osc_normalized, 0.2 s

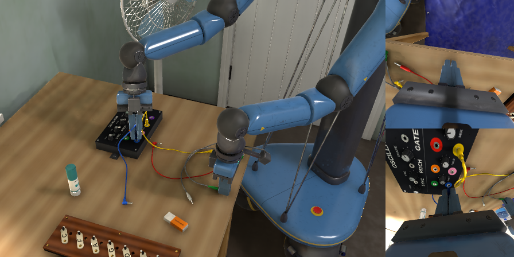R 729 -72 60, 18 34 -92, -88 47 0, 7. L 601 192 12, 0 0 -100, 79 62 0, 3. Camera 1107 792 867, -42 -64 -64, -85 53 3

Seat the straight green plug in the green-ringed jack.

[0.001, -0.001, -0.003, 0.000, 0.000, 0.000, 1.00, 0.000, 0.000, 0.000, 0.000, 0.000, 0.000, 1.00]
